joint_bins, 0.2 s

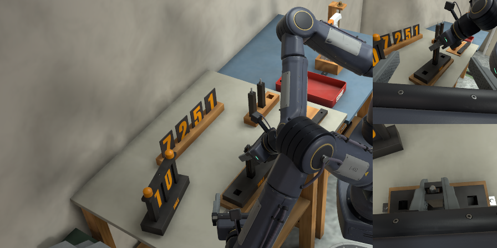R joints -21 65 40 106 76 -84 130, 450 73 124, 68 -18 -71, -25 -97 0, 19. L joints 33 31 -27 99 56 106 28, 373 334 240, 29 -95 -12, -96 -29 0, 110. Torso joints 577. Base. Camera 56 1143 1259, 36 -67 -65, -92 -37 -13

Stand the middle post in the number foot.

128 130 127 128 126 129 130 0 128 128 128 128 128 128 128 255 128 128 128 128
